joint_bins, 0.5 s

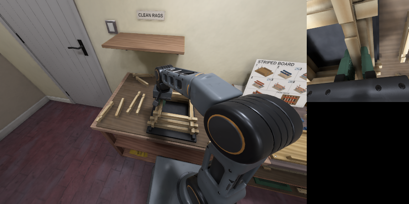R joints -31 10 102 0 68 31, 416 212 959, 0 0 -100, 1 100 0, 15. Torso joints 372. Base. Camera 17 182 1398, 66 13 -74, 20 -98 0

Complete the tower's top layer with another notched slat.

128 128 128 128 128 128 113 128 128 128 128
